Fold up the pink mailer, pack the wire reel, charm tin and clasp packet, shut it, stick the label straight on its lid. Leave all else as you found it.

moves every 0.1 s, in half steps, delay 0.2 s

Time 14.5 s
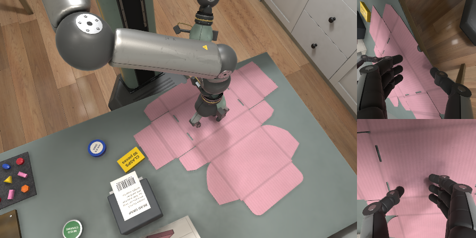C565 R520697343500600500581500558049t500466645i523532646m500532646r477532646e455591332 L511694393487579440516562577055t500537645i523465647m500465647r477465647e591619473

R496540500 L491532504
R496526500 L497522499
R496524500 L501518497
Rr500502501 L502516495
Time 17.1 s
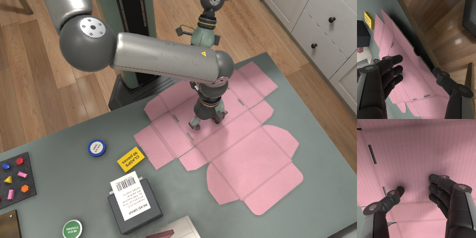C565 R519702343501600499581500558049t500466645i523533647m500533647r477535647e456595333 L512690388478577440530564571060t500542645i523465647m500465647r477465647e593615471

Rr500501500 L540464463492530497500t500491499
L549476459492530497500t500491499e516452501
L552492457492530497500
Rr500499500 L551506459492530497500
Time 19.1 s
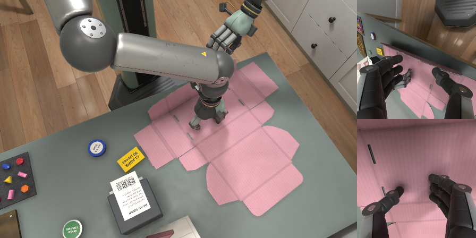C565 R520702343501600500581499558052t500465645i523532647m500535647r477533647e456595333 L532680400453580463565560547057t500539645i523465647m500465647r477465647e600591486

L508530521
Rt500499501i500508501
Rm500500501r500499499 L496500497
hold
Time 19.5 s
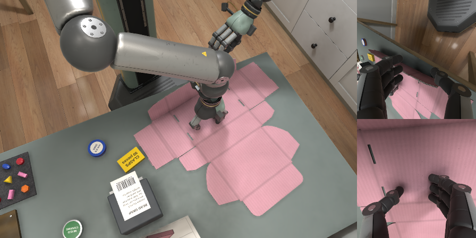C565 R520702343501600500581499558052t500465645i523532647m500534647r477532647e456595333 L534687406452581465565559547056t500538645i523465647m500465647r477465647e599594490

Rt500499501m500499500r500501500 L503502492
Rr500502500 L518506469500502500500
L528506444
Rm500498500 L529496432e503494441
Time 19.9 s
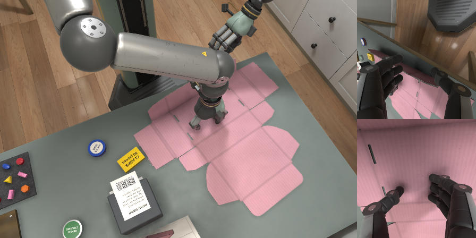C565 R520702343501600499581500558052t500465645i523533647m500535647r477531646e456595333 L535688405452581465565559547056t500538645i523465647m500465647r477465647e599594489

Rr500501500 L521484428
L505480429t500499499
Rt500500501m500497501 L487482431
L467486436t500498499
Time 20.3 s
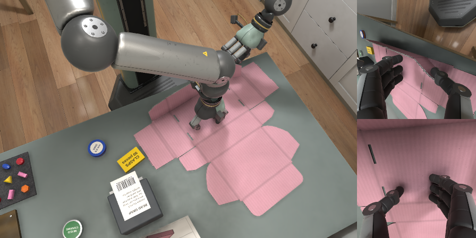C565 R520702343501600499581500558052t500465645i523533646m500535646r477533646e456595333 L540686388452581466566559547056t500539645i523465647m500465647r477465647e600593475

L448492447
Rm500496501 L434498470t500497500
L426504489
Rm500496500 L424512508e489516468
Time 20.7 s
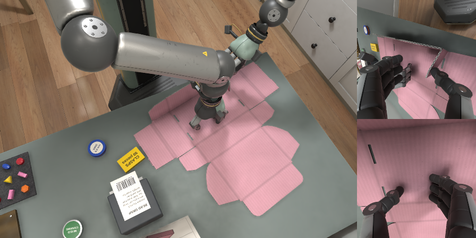C565 R520702343501600499581500558052t500465645i523534647m500535647r477533646e456595333 L530684377452581466566559547056t500538645i523465647m500465647r477465647e598596462

L434516519e491514478
Rm500495500 L463510516e494514492
L487504506
hold
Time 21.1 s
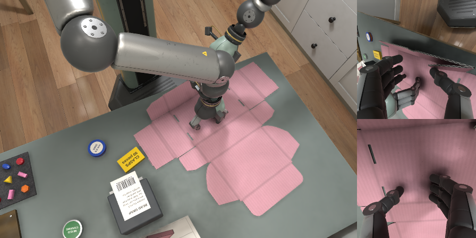C565 R520702343501600499581500558052t500465645i523534647m500535647r477533646e456595333 L518687380452581466566559547054t500536645i523465647m500465647r477465647e596599458

Ri500505501
Rt500501500i500505502m500494500 Lt500501500
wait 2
Rt500501500m500494500 L498502501
Lt500502500
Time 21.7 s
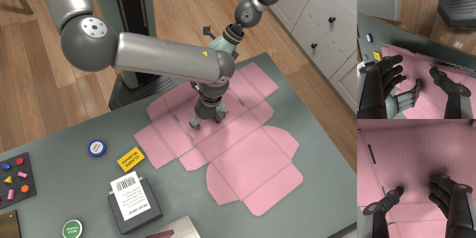C565 R520702343501600500581500558051t500465645i523534647m500534647r477533646e456595333 L518687380452581466566559547054t500536645i523465647m500465647r477465647e596599458

Ri500505501
hold
Ri500504501 L499500498
L512476497
Rt500502500 L530440492500498500500
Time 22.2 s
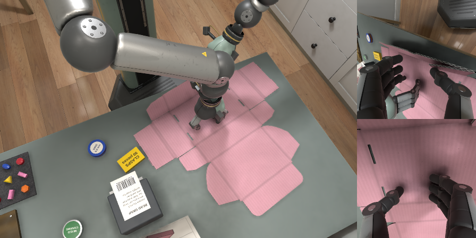C565 R520702343501600500581499558050t500465645i523534647m500533647r477533646e456595333 L518687380452581466566559547055t500537645i523465647m500465647r477465647e596599458

L555434489500488500500
L574456487500476500500
L583480484499470503500
Rm500496499 L587490482497466504500t500499500
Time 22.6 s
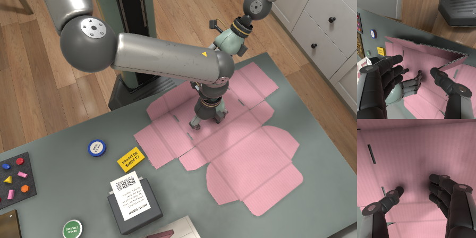C565 R520703343501600500581499558050t500465645i523534647m500532647r477533646e456595333 L527677378454581463563559551055t500537645i523465647m500465647r477465647e599593465

L587496482498464501500e507490541
Rm500497500 L589496481498464501500
Rt500502501i500503502m500501501 L586506476498470501500
Ri500502502m500503501 L583524469498476501500
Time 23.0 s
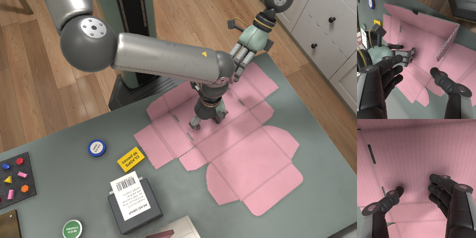C565 R520703343501600500581500558047t500465645i523534646m500530646r477533646e456595333 L546675374464579451547561564055t500537645i523465647m500465647r477465647e600591475

Rm500504501r500500501 L578542460500484500500
L567556454
Ri500501502m500505501 L561564452e490524452
Rm500505500 L561566452e487524446
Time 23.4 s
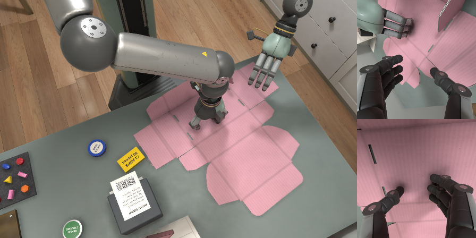C565 R520703343501600500581500558047t500466645i523535646m500530646r477533646e456595333 L563680368471579446536562570055t500537645i523465647m500465647r477465647e600593475

Rm500505500 L544544467
Ri500501501 L520520486
Ri500500501 L501502497
Rm500499500r500501500
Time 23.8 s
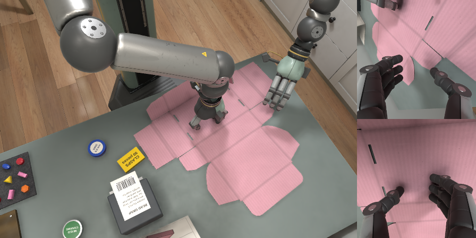C565 R520702343501600500581499558051t500465645i523534647m500534647r477533647e456595333 L575693359471579446536561570055t500537645i523465647m500465647r477465647e598599465

Rm500498500
hold
Ri500500501m500498500
Ri500499501 L497498499
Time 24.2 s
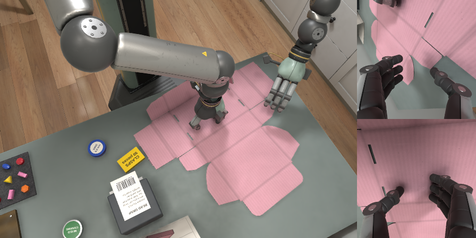C565 R520702343501600500581500558052t500465645i523534647m500535647r477533647e456595333 L576693359472579445536561570055t500537645i523465647m500465647r477465647e598599464

hold
Rm500497500
hold
Rt500502500
Ri500498501m500497500r500502500 L499506498
L498528496
L498544496
Rm500497500r500501500 L499532498
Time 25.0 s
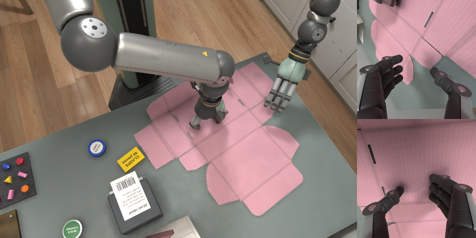C565 R520702343501600500581500558051t500465645i523534647m500533647r477533646e456595333 L576695358472579445536561570055t500537645i523465647m500465647r477465647e597600463

Rt500503500 L499510498
Lt500502501
Rr500499500 Lt500503501
Lt500504501
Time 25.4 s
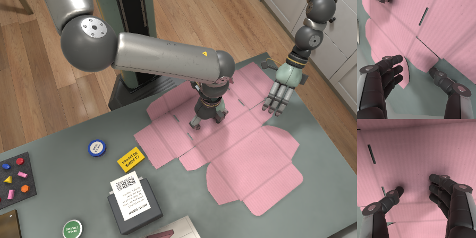C565 R520702343501600500581499558051t500465645i523534647m500533647r477534646e456595333 L576699358472579446536561571052t500535644i523465647m500465647r477465647e596602462

L495502494
Rt500504500 L489502487t500505501
Ri500498501 L486502485
L485502483
L486504485498500501500t500503501
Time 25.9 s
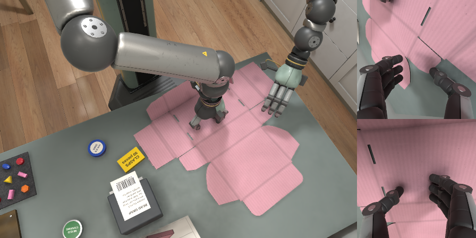C565 R520702343501600500581500558051t500464645i523533647m500533646r477533646e456595333 L575699357473579446536561571055t500537645i523465647m500465647r477465647e596602461

hold
Lt500500501
Rt500505500m500499500 Lt500499501
Lt500498501
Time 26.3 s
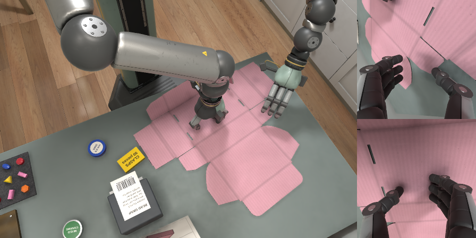C565 R520702343501600500581500558050t500464645i523533646m500532646r477533646e456595333 L575698356473580446536560571058t500540645i523465647m500465647r477465647e596602460

L488498494
L488486494t500497501
L485470492t500495500
Rt500506500 L480456492
Rm500500501 L474452488t500491499e504480500
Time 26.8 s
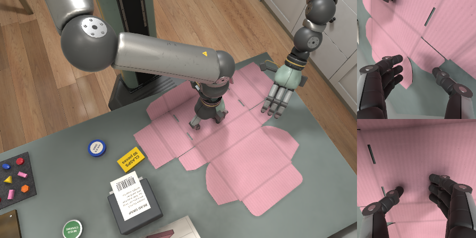C565 R520703343501600500581500558050t500464645i523533646m500532646r477533646e456595333 L574697355473580446536560571061t500543646i523465647m500465647r477465647e596601460

L472458487t500490499e503482492
Rr500500501 L491480500t500489499e503492505
L517508516t500490499e503502516
Rt500506500 L528546522t500495499
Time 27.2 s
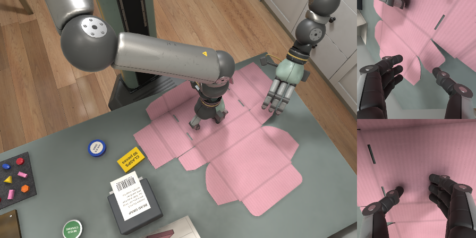C565 R520702343501600500581500558050t500464645i523533647m500532647r477533646e456595333 L572688354473580446537560571059t500541645i523465647m500465647r477465647e597597461

L520570519t500501500
Rr500499500 L502552504t500504500
Ri500497501 L486516489
L481488485
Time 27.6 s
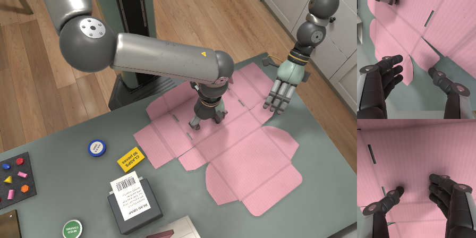C565 R520702343501600500581499558050t500465645i523534647m500533647r477533647e456595333 L576698358472579446536561570052t500534645i523465647m500465647r477465647e596602462

L483472488500500500500
Rr500500499 L478456486499512503500
Rt500506499m500501500 L467448483498524505500
L465460479498528505500
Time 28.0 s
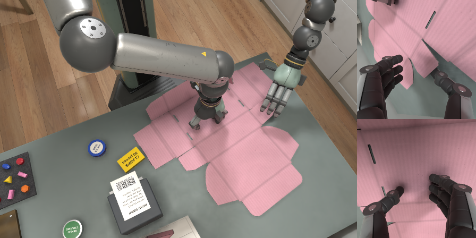C565 R520702343501600500581499558050t500465645i523533647m500533647r477533647e456595333 L572695356471579446536562570055t500537645i523465647m500465647r477465647e596600461

L465474479498526505500
Rr500500501 L466482481498522505500e492488460
L466486481498522505500t500499501
L466490481497522504500
